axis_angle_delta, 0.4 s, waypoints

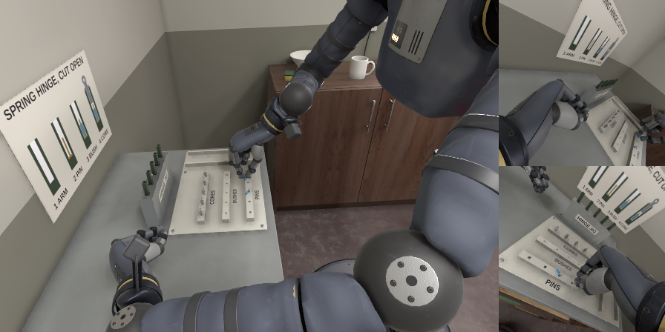R 421 -67 41, 9 0 -100, 100 -2 9, 0, tips 15 38 124, 16 54 126, 6 44 72, -10 40 64, -21 39 59. L 592 139 68, -37 -86 -34, -92 40 0, 0, tips 14 -39 123, 21 -48 125, 4 -49 125, -12 -51 122, -28 -53 110. Base. Camera 436 547 499, -4 -81 -58, -100 7 -3

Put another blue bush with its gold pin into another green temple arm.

right position: 13.1 -0.3 8.7; thumb: 0.0 0.2 -0.1; index: 0.0 -0.3 -0.1; middle: 0.0 0.0 0.0; ring: 0.0 0.0 0.0; little: 0.0 0.0 0.0
left position: 0.0 0.0 0.0; thumb: 0.1 -0.3 0.0; index: 0.1 -0.2 0.0; middle: 0.0 0.0 -0.1; ring: 0.0 0.0 0.0; little: 0.0 0.0 0.0
base: 0.0 0.0 0.0
